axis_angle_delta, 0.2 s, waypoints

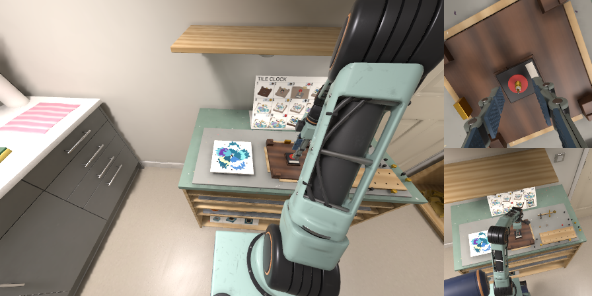R 465 -184 948, 0 0 -100, -98 19 0, 45. Base. Camera -2 140 1490, 65 4 -76, 6 -100 0

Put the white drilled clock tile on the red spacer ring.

position: 0.0 0.0 2.9; rotation: 0.56 0.58 -0.59 0.1
base: 0.0 0.0 0.0
